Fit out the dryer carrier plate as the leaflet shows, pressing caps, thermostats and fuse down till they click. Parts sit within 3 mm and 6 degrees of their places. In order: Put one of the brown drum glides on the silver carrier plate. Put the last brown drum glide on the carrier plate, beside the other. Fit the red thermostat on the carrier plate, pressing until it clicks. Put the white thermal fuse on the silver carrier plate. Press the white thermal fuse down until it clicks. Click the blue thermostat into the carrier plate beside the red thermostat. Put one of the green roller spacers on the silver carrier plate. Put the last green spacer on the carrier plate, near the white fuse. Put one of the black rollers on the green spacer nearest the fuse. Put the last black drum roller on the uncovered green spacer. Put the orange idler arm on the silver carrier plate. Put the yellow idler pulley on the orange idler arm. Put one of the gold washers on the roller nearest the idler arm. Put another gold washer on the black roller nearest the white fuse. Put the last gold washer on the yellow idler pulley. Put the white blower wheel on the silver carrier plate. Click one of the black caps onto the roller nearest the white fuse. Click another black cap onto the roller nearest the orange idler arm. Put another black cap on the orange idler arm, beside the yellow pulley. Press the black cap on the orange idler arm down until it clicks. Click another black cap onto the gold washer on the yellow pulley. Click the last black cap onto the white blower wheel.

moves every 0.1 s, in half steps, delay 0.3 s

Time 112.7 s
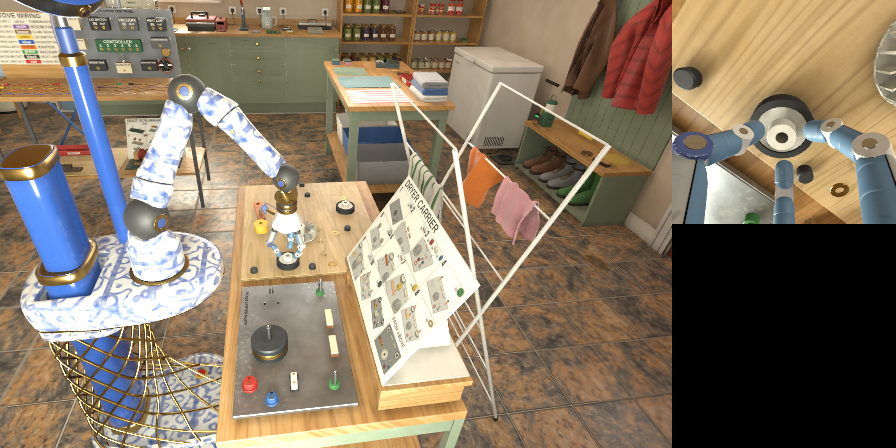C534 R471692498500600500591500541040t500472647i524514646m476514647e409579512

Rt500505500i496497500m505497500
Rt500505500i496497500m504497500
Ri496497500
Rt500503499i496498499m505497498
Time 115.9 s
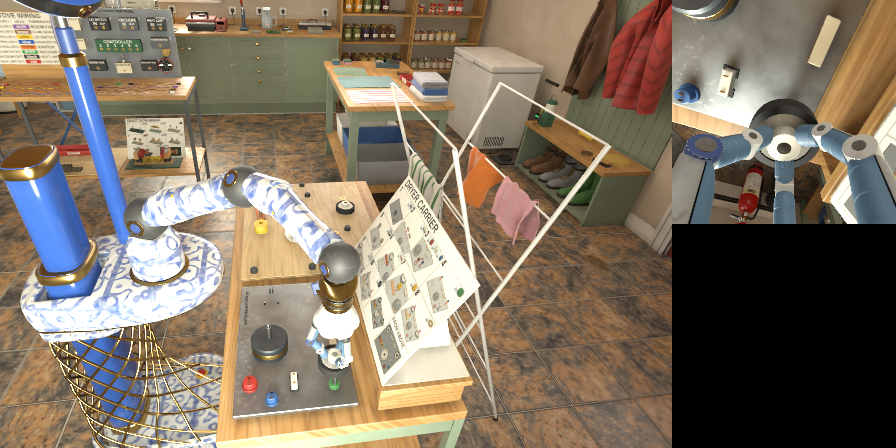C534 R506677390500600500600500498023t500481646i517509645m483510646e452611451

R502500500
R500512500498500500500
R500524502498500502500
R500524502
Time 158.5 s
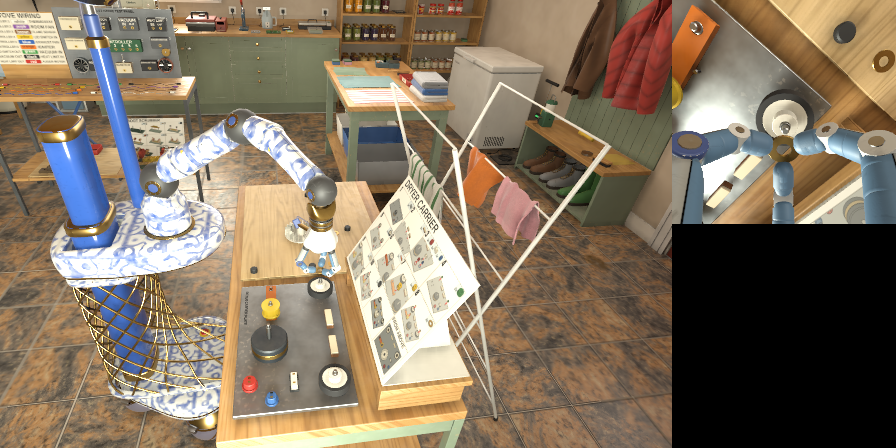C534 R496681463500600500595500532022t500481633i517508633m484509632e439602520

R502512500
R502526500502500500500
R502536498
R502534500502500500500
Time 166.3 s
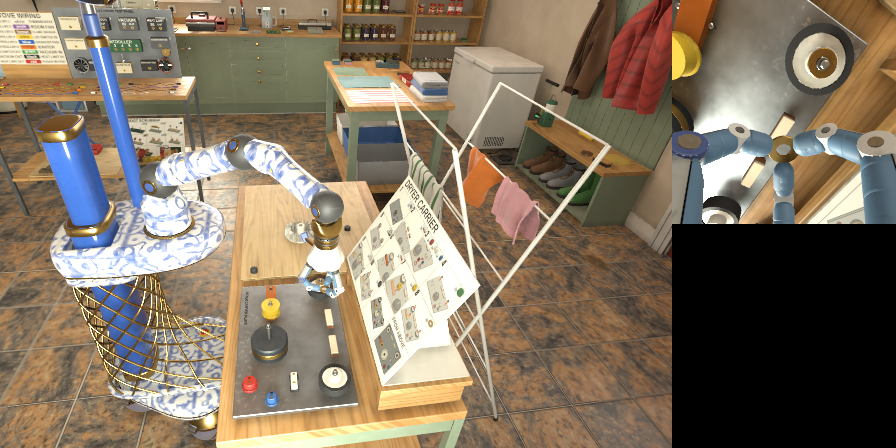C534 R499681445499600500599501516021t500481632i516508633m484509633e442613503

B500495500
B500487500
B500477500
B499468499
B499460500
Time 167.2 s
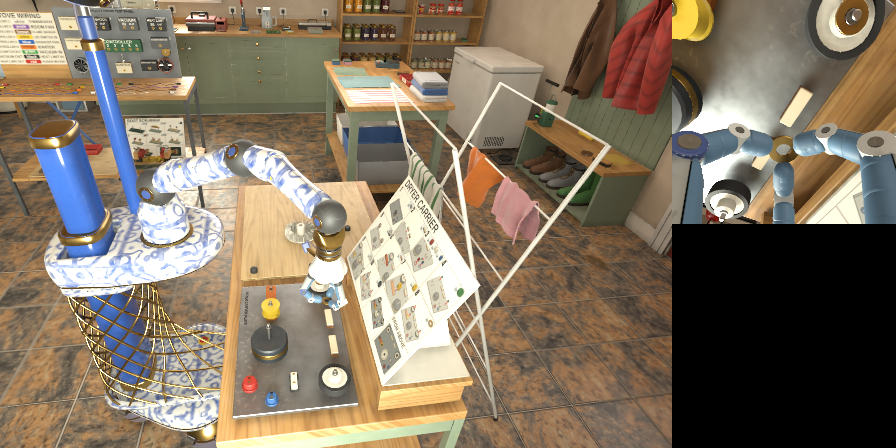C534 R501681432500600500599500516021t500481632i516508633m484509633e444613490

Rt500502499i494498496m504496497 B499449500
B500454499
B500460499
B499466500
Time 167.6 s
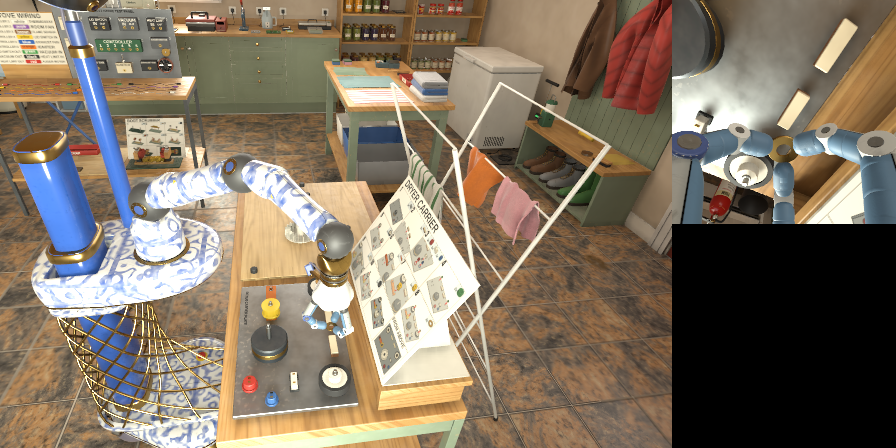C534 R504681410500600500599500515021t500481632i516508633m484509633e447613469

B499474500
B500485499
Ri495498498m505498497
hold
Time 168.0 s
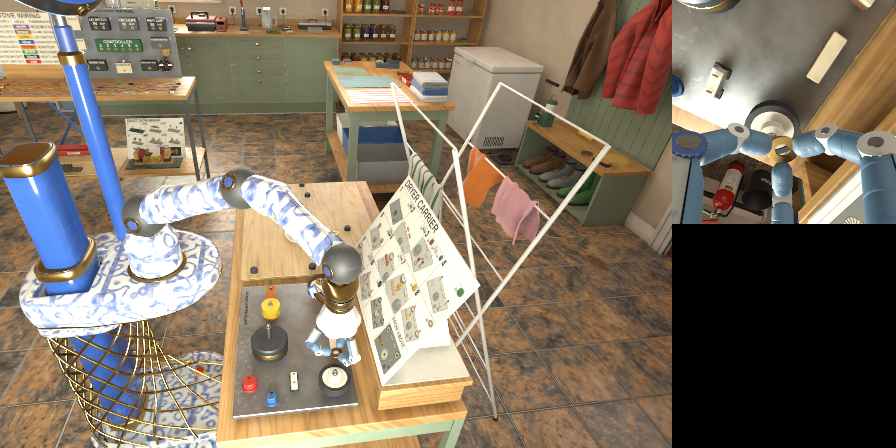C534 R507681393500600500599500515022t500480633i515508632m483508633e450613452

hold
hold
hold
hold
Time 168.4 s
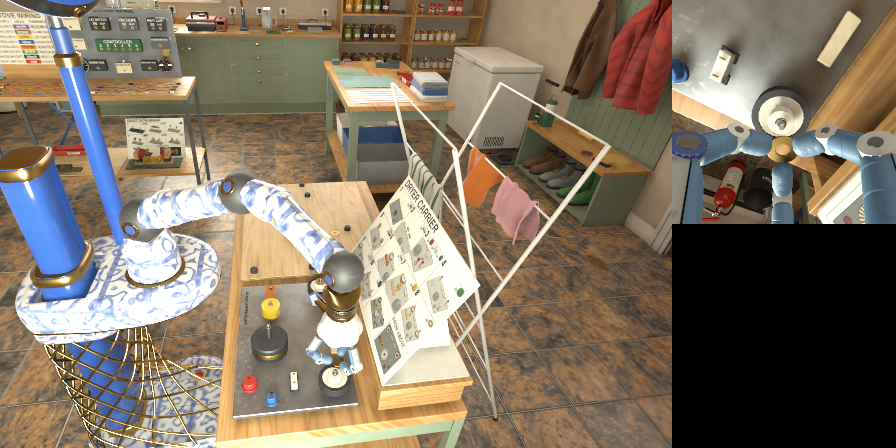C534 R507681389500600500599500515022t500480633i515508632m483508633e451613448

R498510502
R496522501
R495530503
R496532501
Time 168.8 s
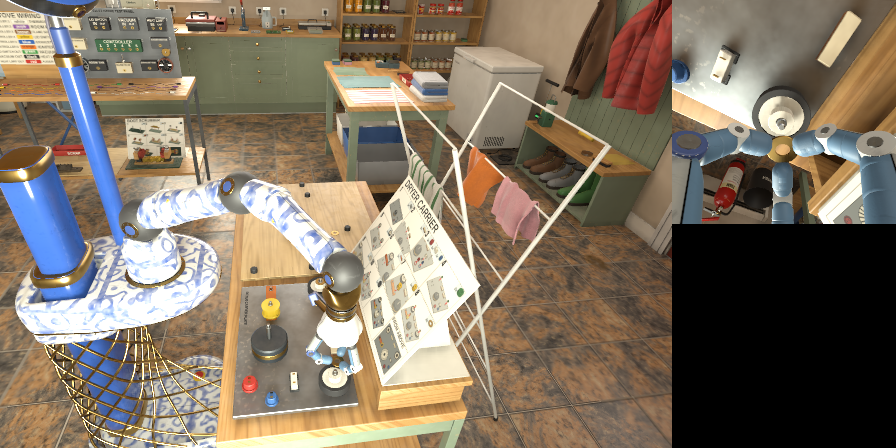C534 R507681389500600500599500515022t500480633i515508633m483508633e451613448

R496528501
R498524500
R500520500
R500518500
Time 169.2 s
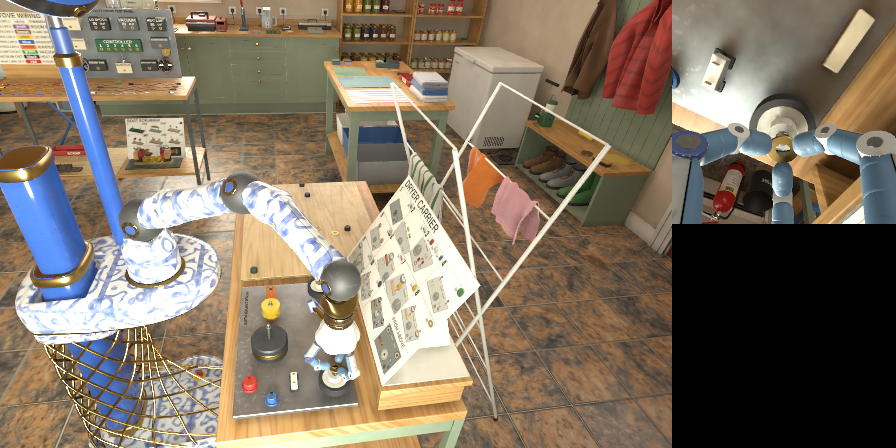C534 R506688389500600500599500515022t500480633i515508633m483508632e451613449

hold
hold
hold
Rt500502499i497498498m503498498
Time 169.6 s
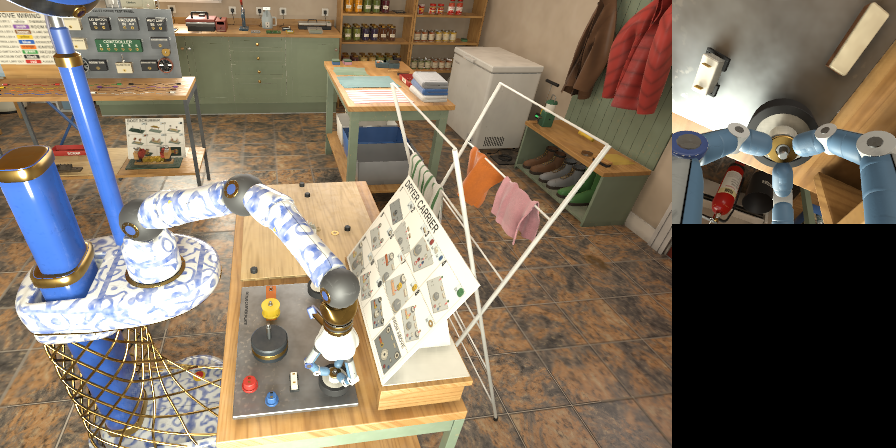C534 R506692389500600500599500515022t500480632i515508633m483508632e452615449

Rt500501499i499499499m501499499
Rt500499500i501500500m499500500
Rt500498500i501501500m499501500
R500500500t500497500i502501500m498501500
Rt500496500i504503500m497502500
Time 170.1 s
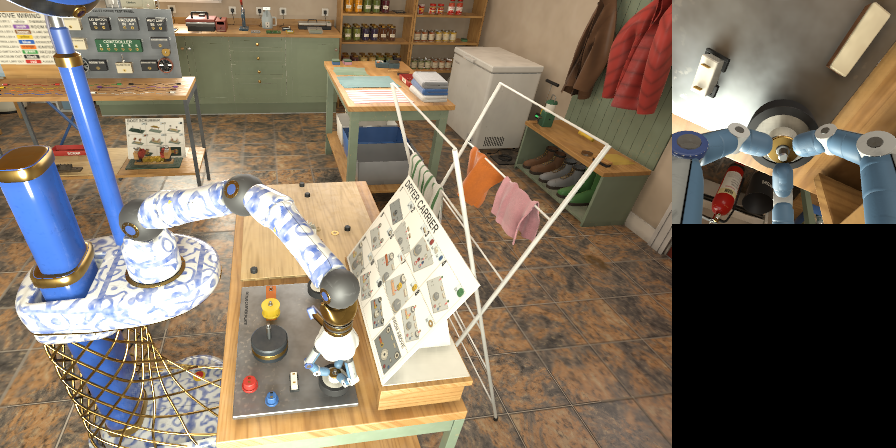C534 R506692389500600500599500515022t500480632i515508633m483509632e452615449

Rt500498500i504503500
Rm498502500
R500496500
R500482500m500501500
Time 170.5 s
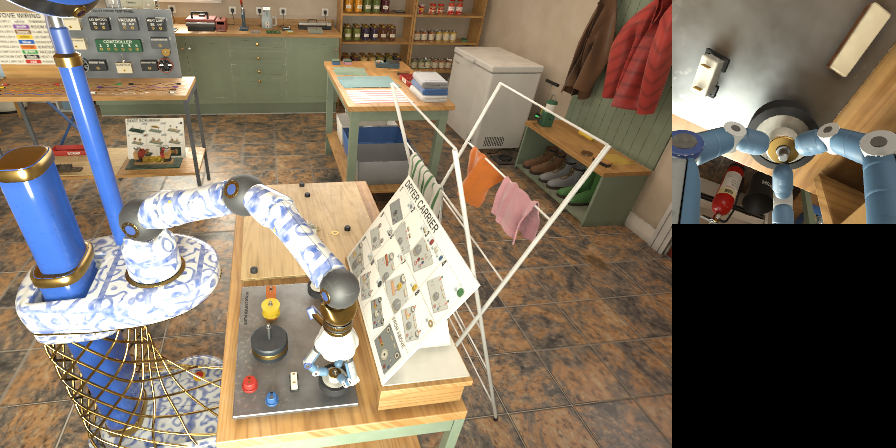C534 R506692389500600500599500515029t500477632i518510633m480510632e452615449

R499466508t500499500i501501500m500501500
R492460539502496500500
R484464576502492500500i501500500
R478472608500490500500e478434596
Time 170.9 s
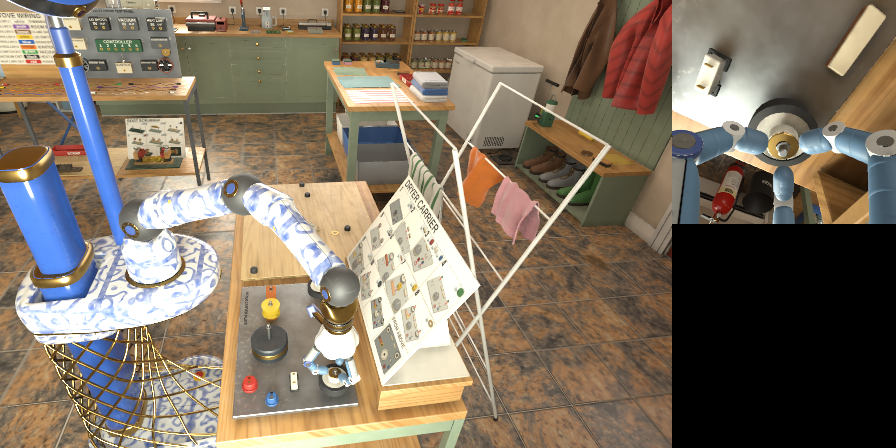C534 R506690390500600500599500515031t500477632i520512633m480511633e452614449

R473482627500490502500e470436609
R472492637500488502500e463440603
R471496639500488502500e454446594
R471498639502488502500e452454585
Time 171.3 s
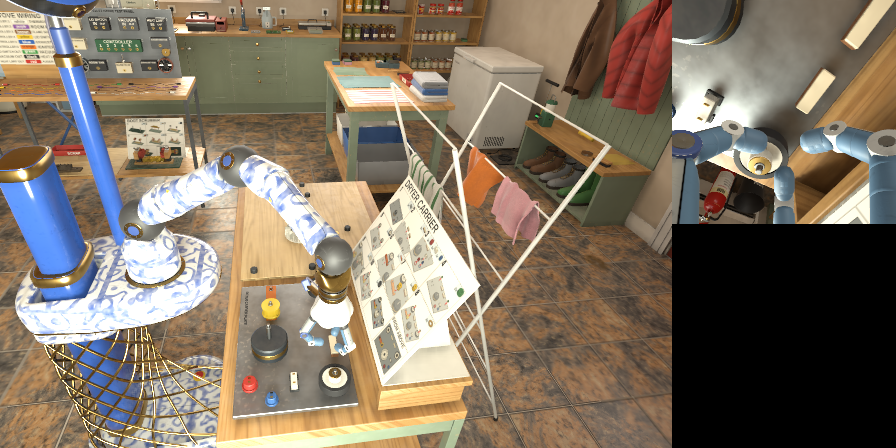C534 R503683407501600500598499520032t500476632i521512633m480512633e449603462

R471500639502488502500e449460577
R472500637502488502500e446464570
R472500637500488502500e445470564
R472500637500488502500e444476560
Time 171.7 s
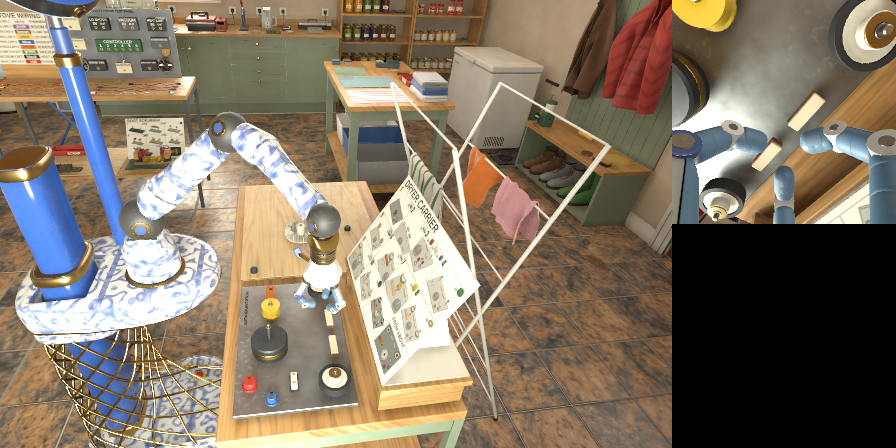C534 R498682436501600500596499529032t500476632i521512633m480512633e439591482

R474500638502490502500e447482554
R478500636502490502500e454488549
R484500635502488502500e460494546
R492500638502488502500e468504548
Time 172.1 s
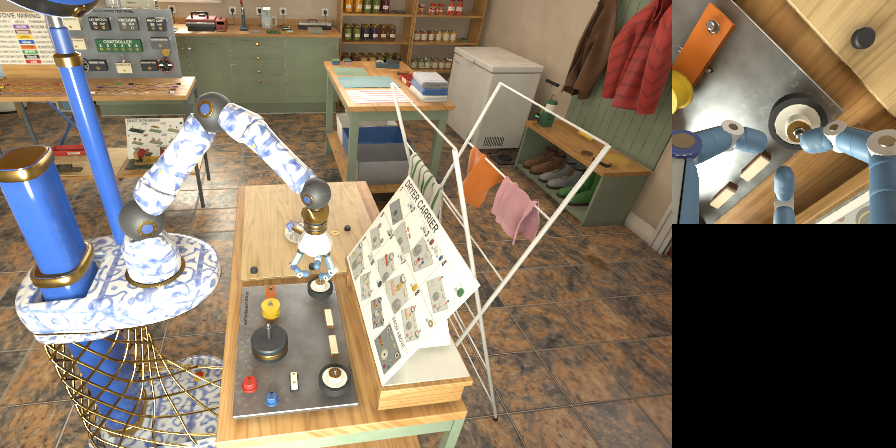C534 R492682465501600499593500536032t500476632i521512633m480512633e427584496

R502500638500488500500e476512547
R517500634500488500500e492524547
R529502632502490500500e508536548
R542510630502490500500e523548548
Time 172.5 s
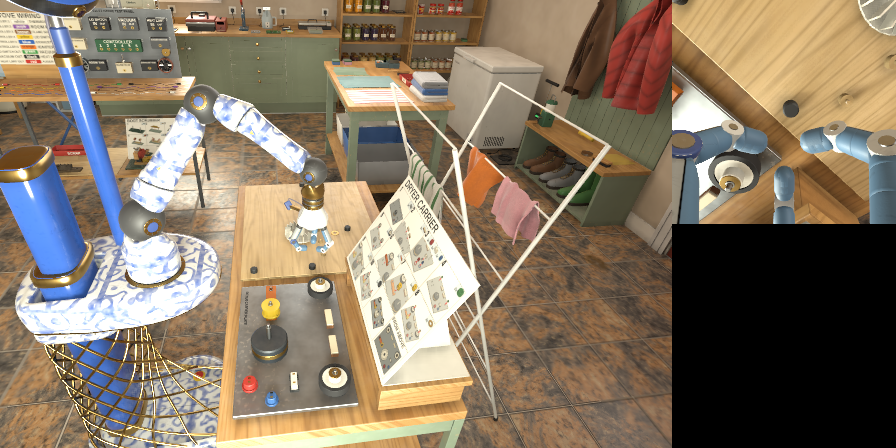C534 R490682494500600500590500544032t500476632i521512633m480512633e418583507

R549520625502488500500e535560546
R549534611502488498500
R544542594502490498500
R530538564
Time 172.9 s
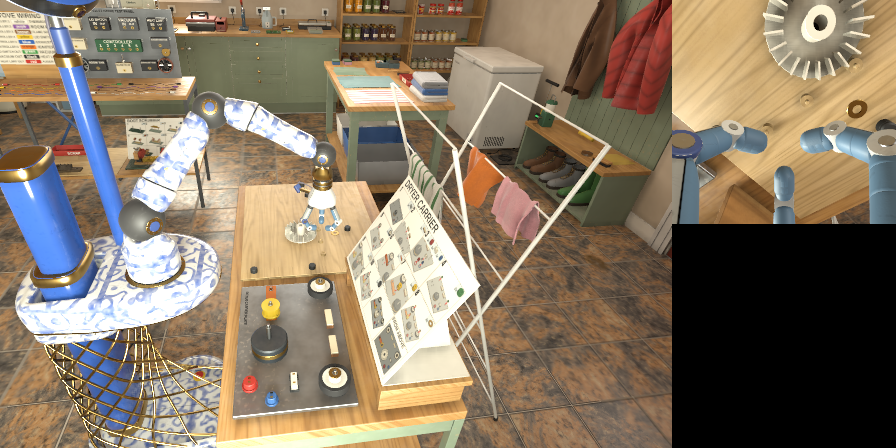C534 R497684522499600499586501551032t500476632i521512633m480512633e419590518

R518526537502496498500
R510512516
hold
hold
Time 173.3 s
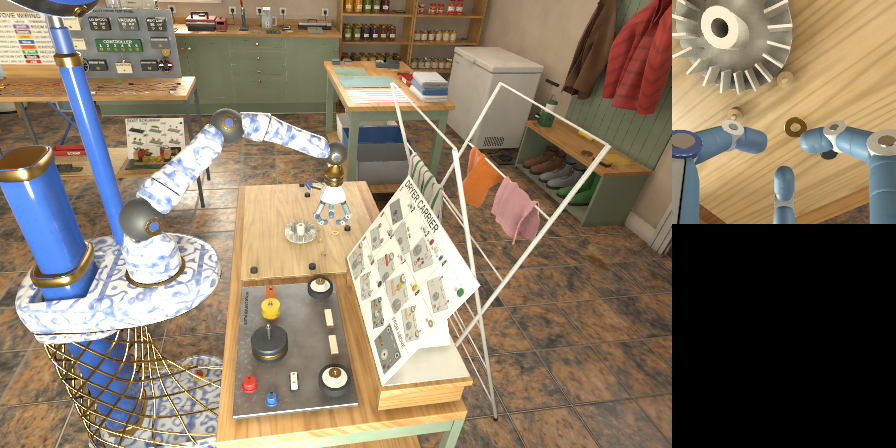C534 R504691540499600499583501556032t500476632i521512633m480512633e427604525

R500500498
hold
hold
R504516501
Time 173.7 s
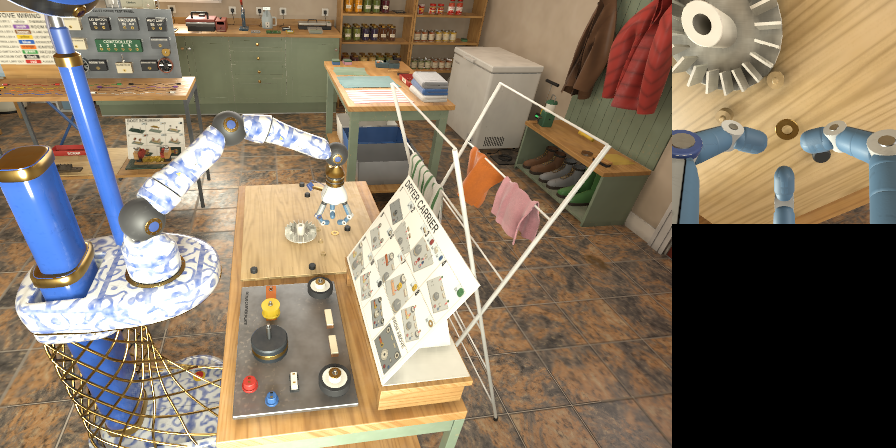C534 R505692541500600500582500557032t500476632i521512633m480512633e428605525

R508534501
R510548500
R508550499
R504540499
R502522500t500503500i497499500m502498500
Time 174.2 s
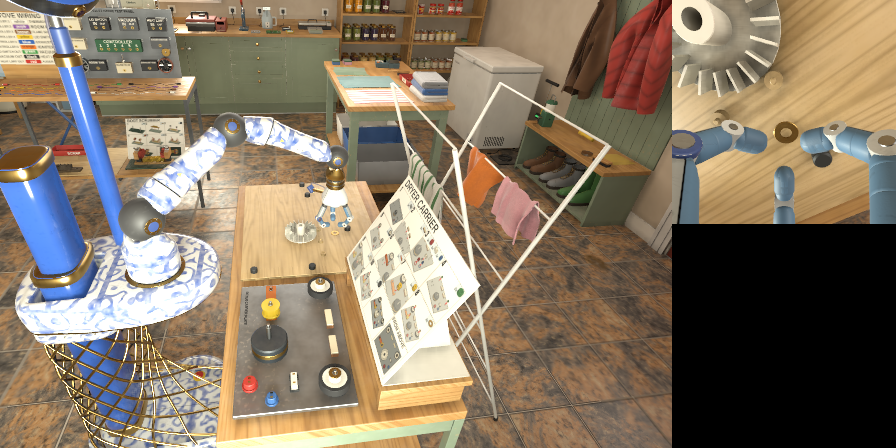C534 R506696541500600500582500557032t500476632i521512633m480512633e430607526

R500510500t500505500i495498500m504497500
hold
Rt500504500i496498500m504498500
Rt500503500i496497500m504498500
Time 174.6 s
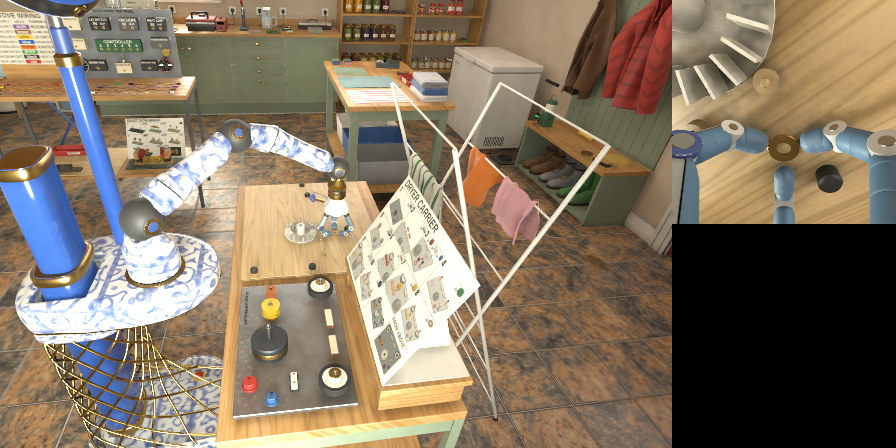C534 R507704541500600500582500557032t500476632i521512633m480512633e432612526

Rt500503500i496497500m504498500
Rt500499499i499499499m501499499
Rt500502498i496497497m504498497
R498502498
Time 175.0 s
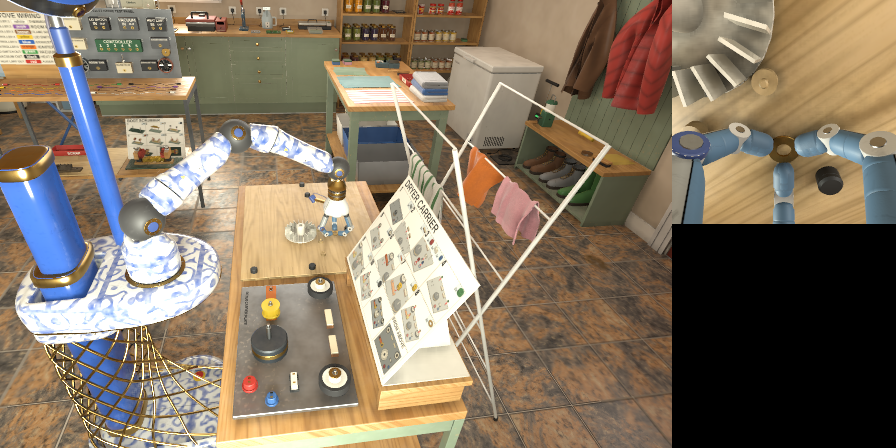C534 R507704541500600500582500557022t500481633i516510633m484509632e432612526

R498494498
R500484500
R500472498e492490501
R496462489e486480498
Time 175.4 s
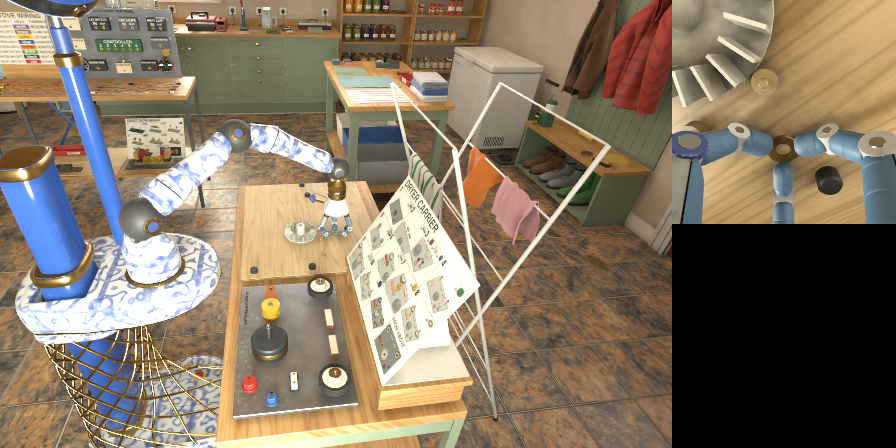C534 R507704541500600500582500557022t500481632i516509632m484509632e432612526

R481456456500502500500e476456488
R466454422
R454462397500504500500
R450470385
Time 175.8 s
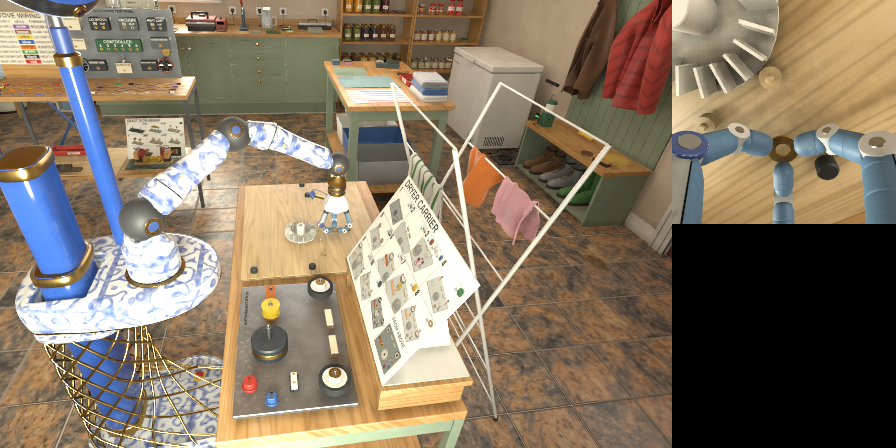C534 R506699540500600500582500557022t500481632i516509632m484509632e431609526

R447478378500504502500
R447482376e473446453
R447486376498504502500
R447488378
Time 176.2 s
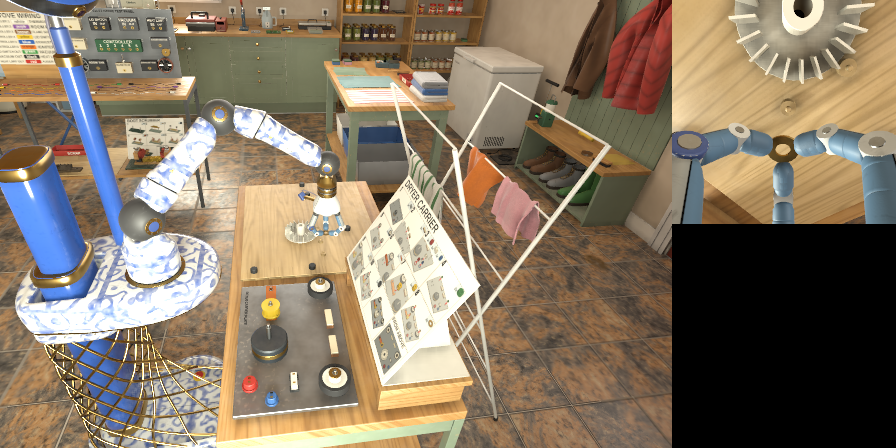C534 R498691521501600501584499555022t500481632i516509632m484509632e423594519

R447486378498502502500
R449486376497502504500
R449486378498504502500e486472449
R449488378500504502500e488476451
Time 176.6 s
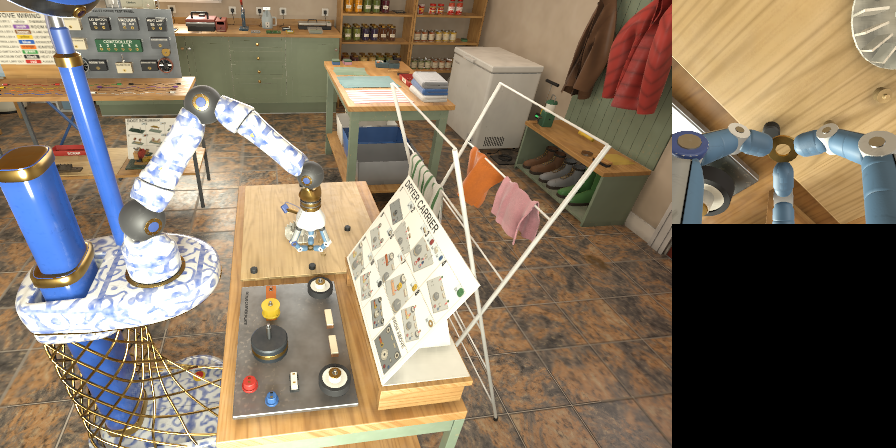C534 R487688495501600501585499553022t500481632i516509632m484509632e417583508

R447486376500504502500e490478450
R451486379
R455488389498502502500
R459490402498502502500
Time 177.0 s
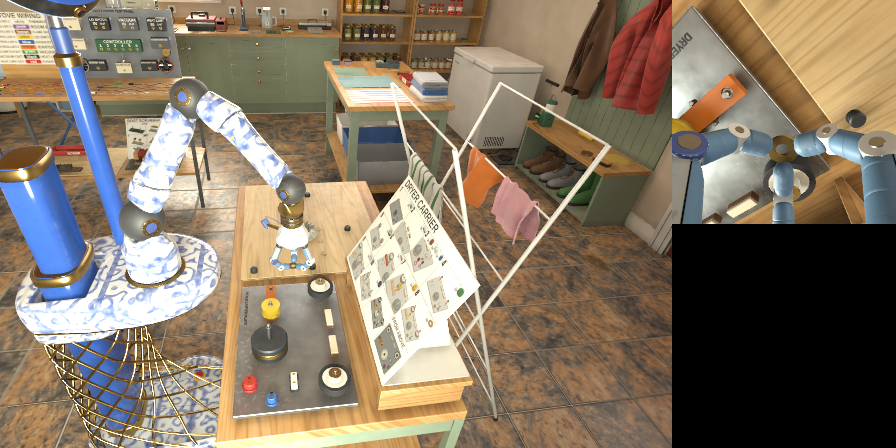C534 R476685469501600501586499551022t500481632i516509632m484509632e414576496

R471492428
R483494455498502500500
R493498479
R497500493
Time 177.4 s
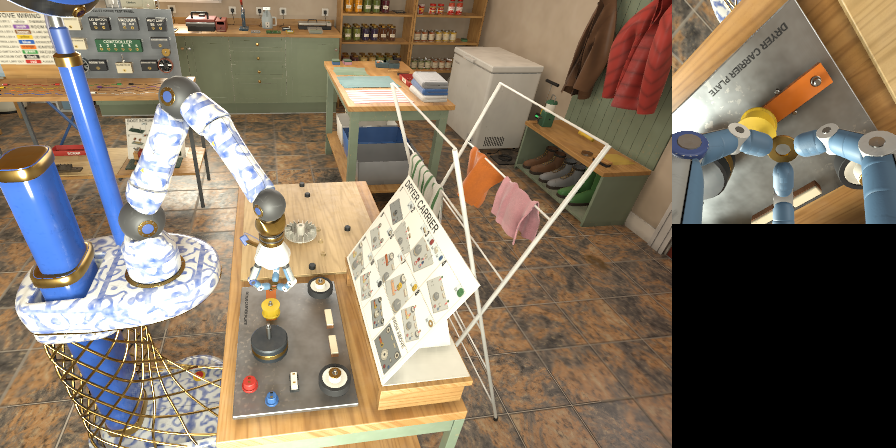C534 R466683446500600501587500549022t500481632i516509632m484509632e412573485

hold
hold
R502508500
R504518501498500502500
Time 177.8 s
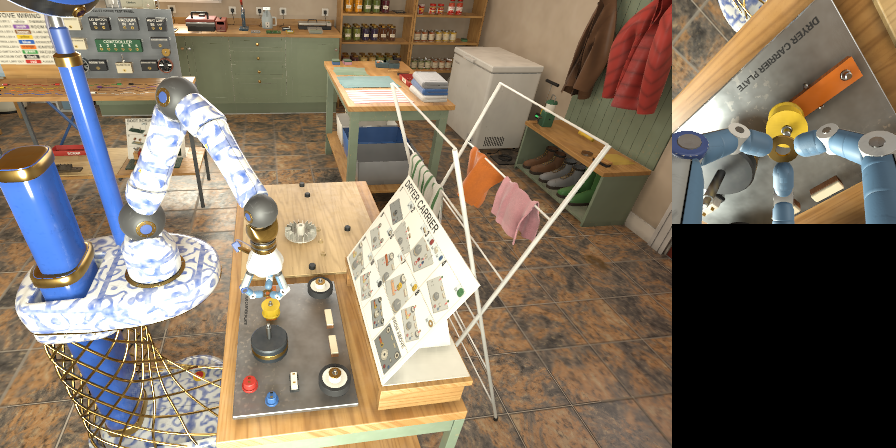C534 R463682440500600500587500548022t500481632i516509632m484509632e412572483

R506524501
R508526501
R506522501
R502518500
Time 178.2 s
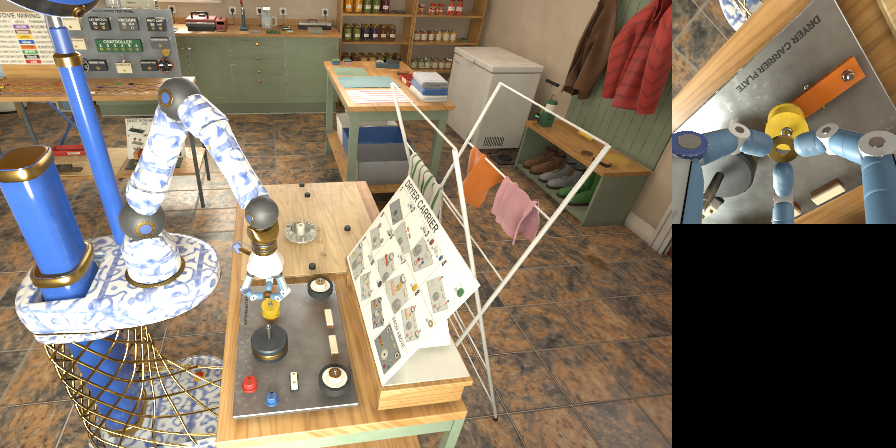C534 R464684440500600499587501548022t500481632i516509632m484509632e414573484

R498516500
R500516500500500500500
R500514500
R500512500
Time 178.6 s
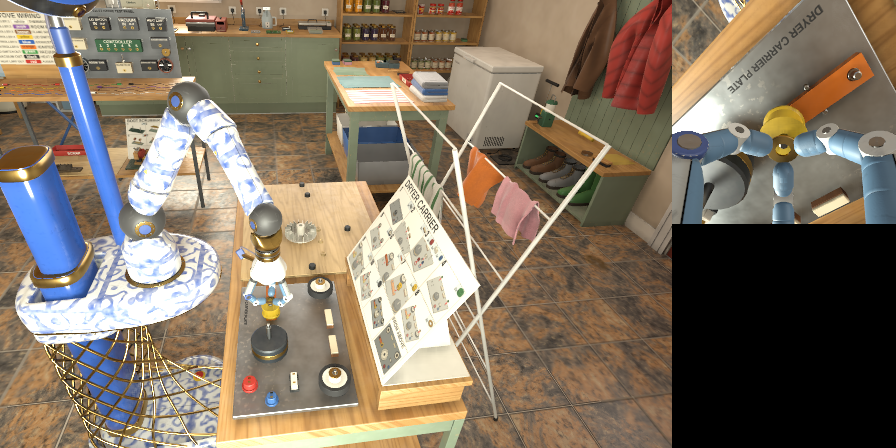C534 R465689440499600499588501548022t500481632i516509632m484509632e418575484

hold
hold
R500500500
R500498500e503504509
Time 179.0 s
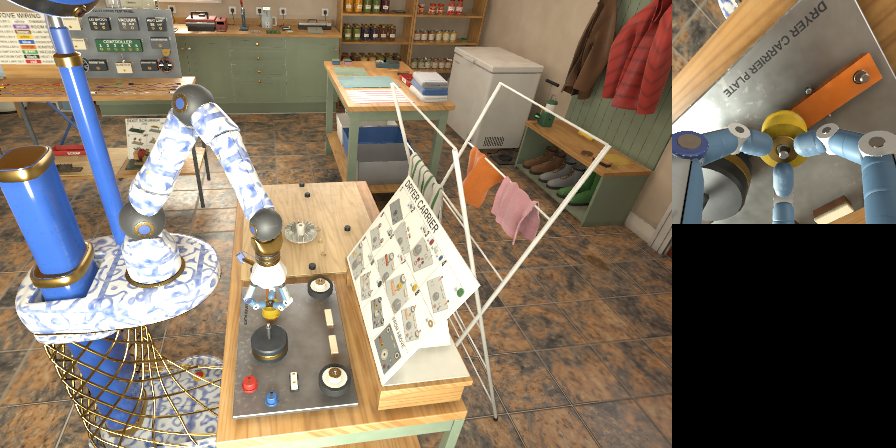C534 R465692440499600499587501548021t500481632i516509632m484509632e420576484

Re503504509
hold
R500502500
R500504500
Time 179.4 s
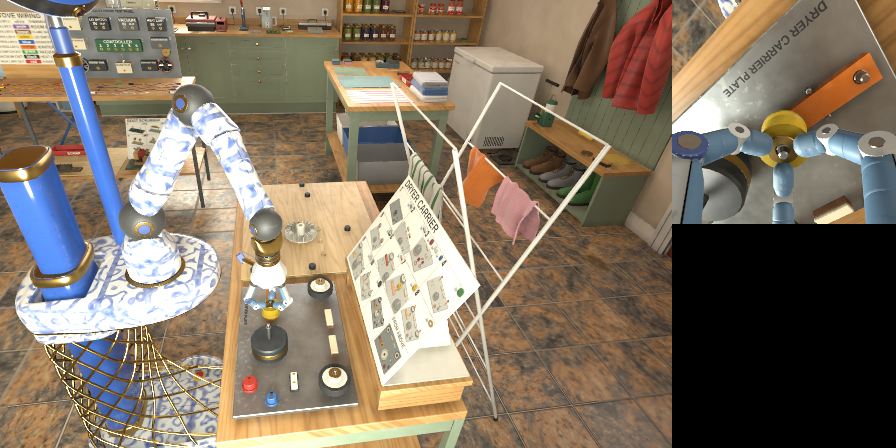C534 R465692440499600499588501548021t500481632i516509632m484509632e420576485

hold
hold
Rt500502499i497498498m503498499
Rt500501500i499499500m501499500
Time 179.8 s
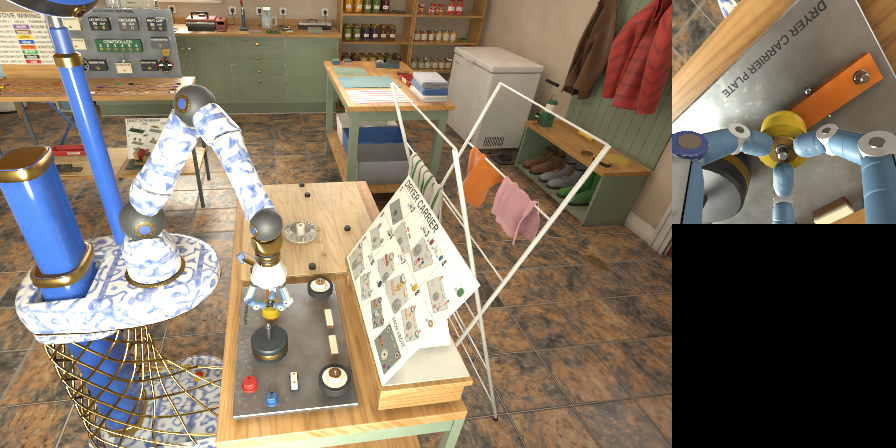C534 R465692441499600499587501548021t500481632i516509632m484509632e421577485

Rt500499500i501500500m499500500
Rt500498500i501501500m499501500
Rt500497500i502501500m498501500
Rt500497500i503502500m497502500
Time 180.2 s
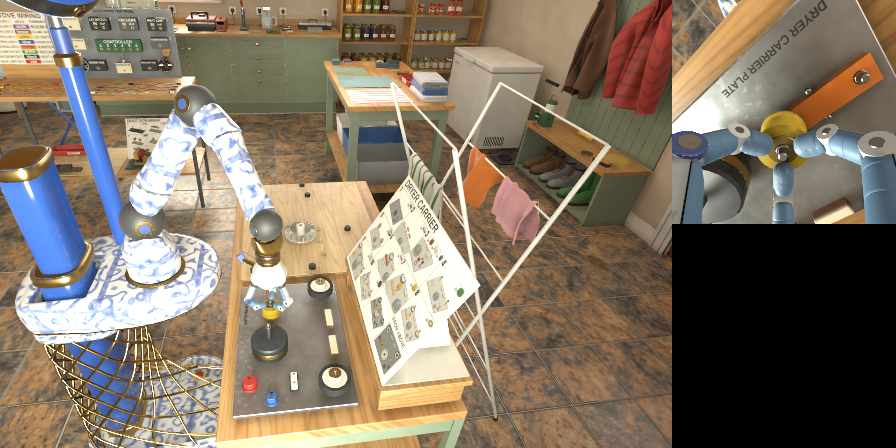C534 R465692441499600499587501548021t500481632i516509632m484509632e421577485

Rt500497500m497502500
hold
Rt500499500
hold
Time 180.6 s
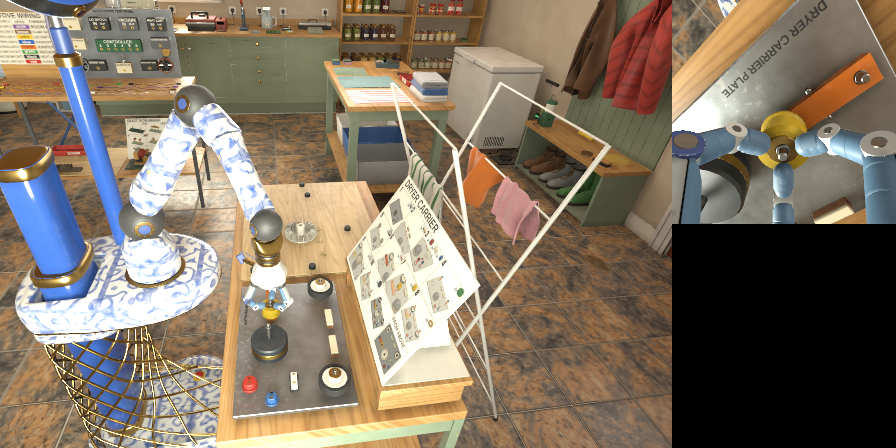C534 R465692440499600499587501548025t500478632i517510632m483509632e421577485

hold
R500492500
R500486500
R500484500i501501500
R500486500
Ri501501500
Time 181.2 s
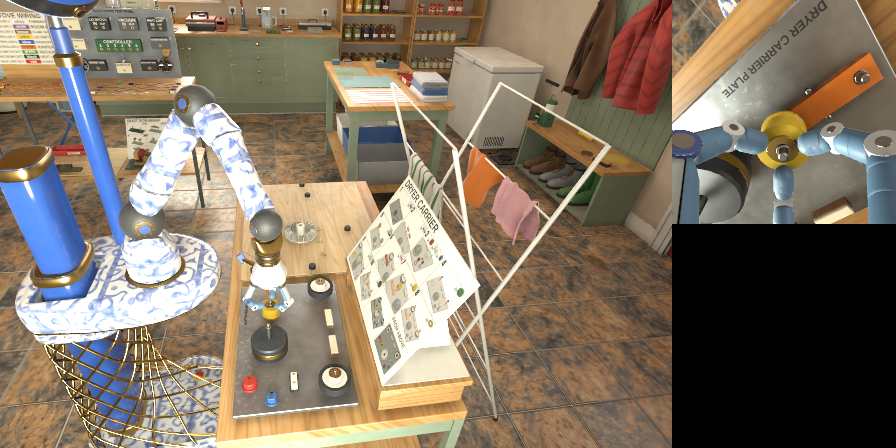C534 R465692440499600499588501548029t500476632i519511632m481511632e420577485

R500496500
hold
hold
Rt500500501i501500501m499501501
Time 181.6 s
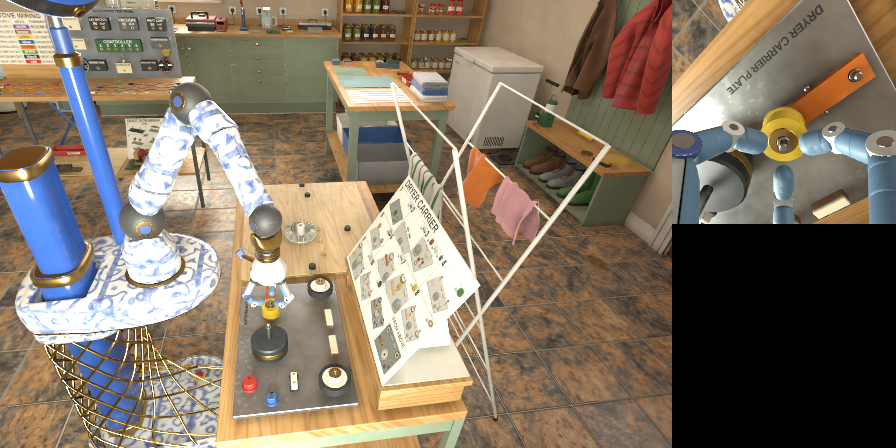C534 R465689440499600499588501548030t500476632i519512632m481511632e418576485

Rt500493506i507503506m493504506
Rt500481513i522512515m478513515
Rt500459515i536521515m463521515
Rt500454509i543525508m457525508
Rt500462502i530517502m470518502
Rt500478498i519511498m482511498
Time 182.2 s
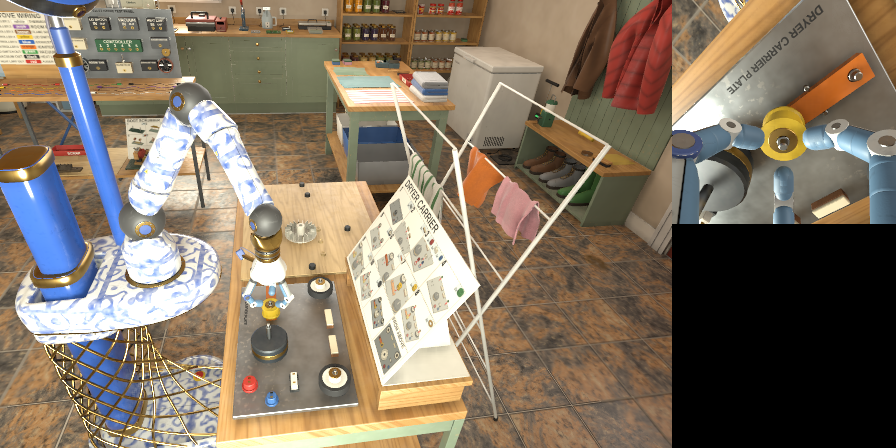C534 R465689440499600499588501548045t500469639i527515639m474515638e418576485

hold
Ri503502499
R502498502t500503499i498499499m502499499
R503494517500498500500t500510500i492496500m507496500
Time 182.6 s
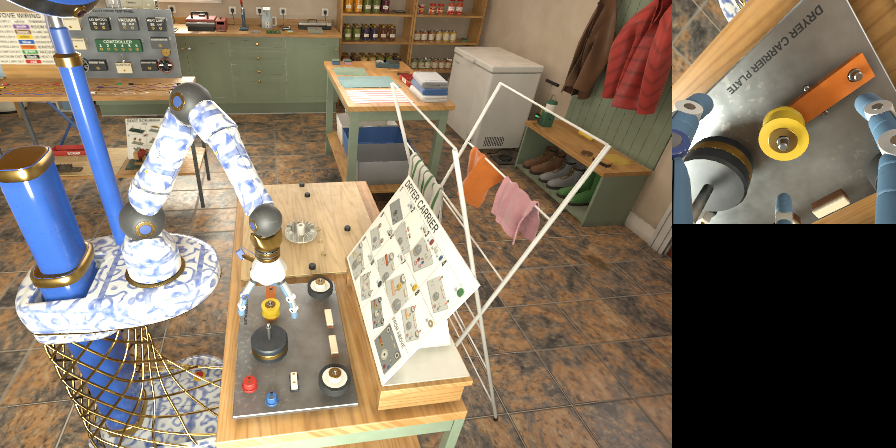C534 R465689440499600499588501548141t500421648i568539648m432539648e418576485

R504490537500496500500t500512500i490494500m510494500
R507484570500492500500t500511500i491495500m510494500
R510480599500486500500t500507499i491495499m509495499
R513482618502484500500t500505499i491495499m509495499
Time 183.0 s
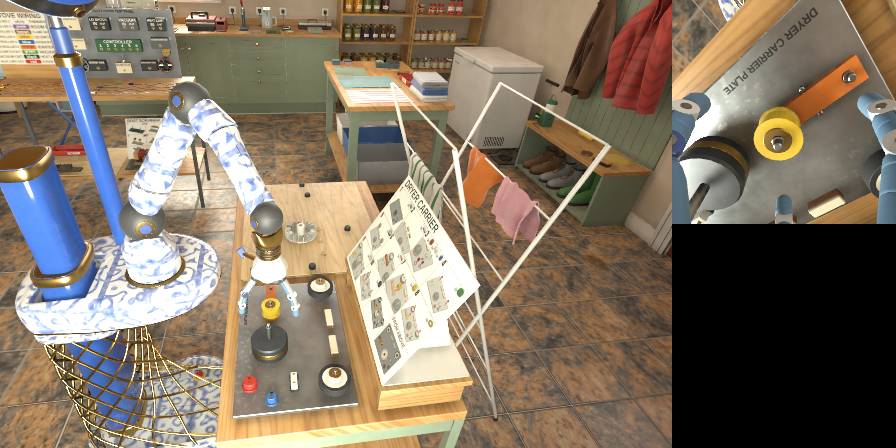C534 R465688443499600499587501549136t500425647i566538647m434538647e418575485

R514486624502484500500t500505500i491495500m509494500e468496537
R516490626502484500500t500506500i490494500m511494500
R518494628502482500500t500507500i489494500m511494500
R516496628502482500500t500508500i490494500m510494500
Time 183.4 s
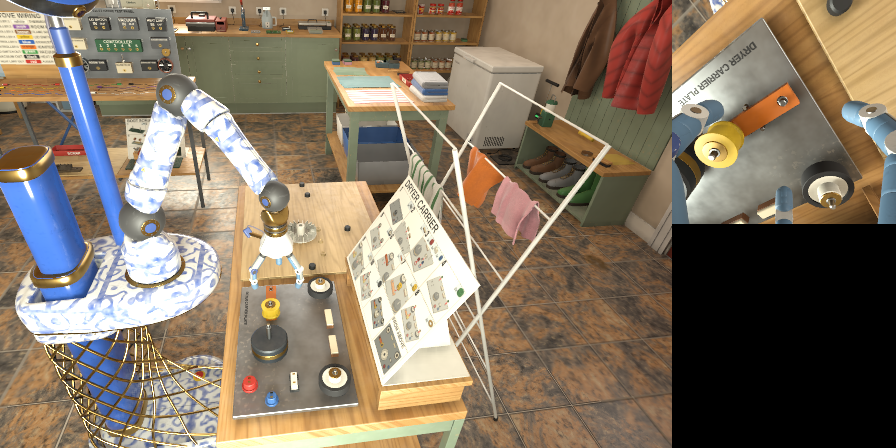C534 R468684464500600499582501557111t500434646i554531646m446531646e409573490

R516498628502484500500t500508500i490494500m510494500
R516502626502484500500t500508500i490494500m510494500e498520550
R518504627502484500500t500508500i490494500m510494500e501526555
R518504628502484498500t500509500i490494500m510494500e504528553
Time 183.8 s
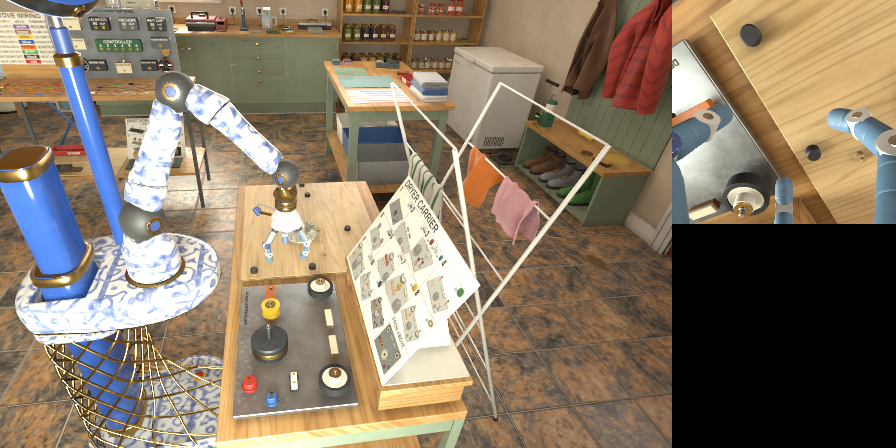C534 R472683491499600499574501567088t500443647i543525647m458524646e405573499

R516506626502484498500t500511500i489494500m510494500e506530552
R516508614502484498500t500512500i490494500m506497500e508532548
R515510598502486500500t500512500i495497500m504498500
R511510571502490500500t500512500i497498500m503498500
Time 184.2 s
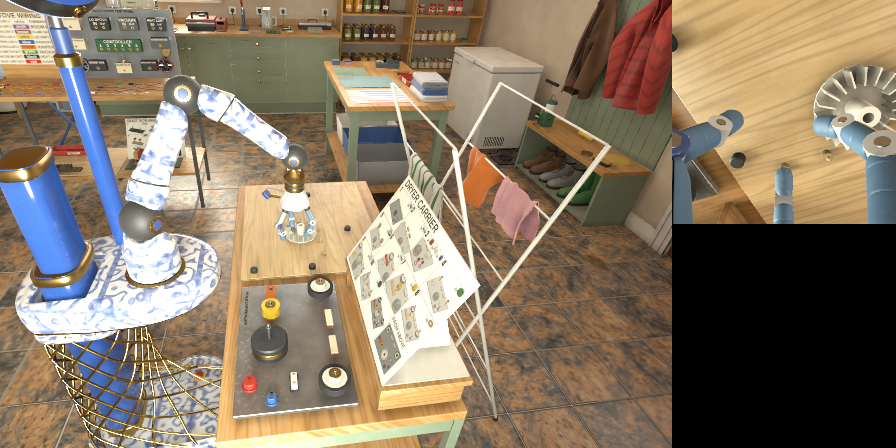C534 R475684518500600499566501575063t500453647i532518647m469518647e405579510

R507508542t500503500i498499500m502499500
R503504519502498498500t500503499i493496498m507496498
Rt500502500i499500500m501499500
Rt500505500
